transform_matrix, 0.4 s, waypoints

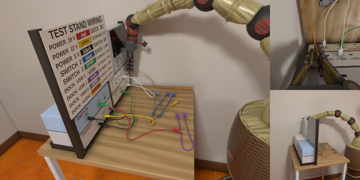R 689 -438 153, 17 -2 -98, 17 99 1, 9. Base. Camera 515 573 549, 14 -87 -48, -99 -10 -10
matrix: -0.970 0.167 0.175 0.689 0.166 0.986 -0.022 -0.438 -0.176 0.008 -0.984 0.153; gripper: 0.009
base: 0.000 0.000 0.000

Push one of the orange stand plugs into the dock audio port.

matrix: -0.966 0.168 0.194 0.702 0.166 0.986 -0.027 -0.440 -0.196 0.006 -0.981 0.154; gripper: 0.000
